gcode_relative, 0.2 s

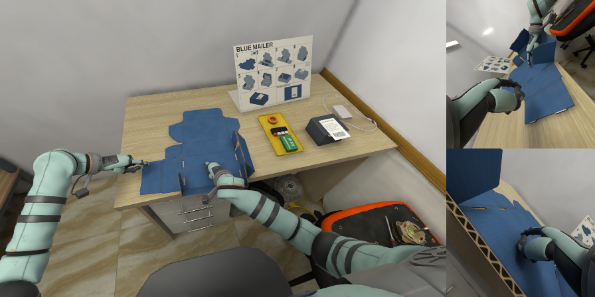R 462 -60 -8, 24 4 -97, 96 15 25, 0, tips 27 66 79, 25 96 101, 4 34 53. L 493 212 71, 16 -16 -97, -34 92 -21, 0, tips 28 -65 79, 25 -93 102, 5 -33 54. Base. Head -12 47. Camera 122 -17 620, 59 -14 -80, -21 -98 2

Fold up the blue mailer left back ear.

T2 G91 G1 X30.0 Y14.7 Z-28.1 A-2.9 B3.1 C0.1 S0.0
